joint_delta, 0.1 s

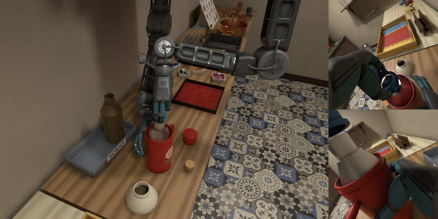R joints 4 -4 -29 39 136 -28 -78, 386 89 107, -2 88 -48, 100 3 1, 96, tips 15 -27 114, 21 121 115, 4 121 116, -13 122 112. L joints 3 14 -50 107 -26 -101 92, 383 100 280, 0 1 -100, -69 -72 -1, 44, tips 15 -15 124, 24 -75 125, 6 -74 125, -10 -43 56. Torso joints 723. Base. Camera 815 550 802, -55 -55 -63, -72 70 3

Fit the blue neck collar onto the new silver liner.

R500501499501500501501500t500500500i500500500m500500500r500500500 L500503503499502502498485t500484497i499508499m500507498r500500500 B500500500
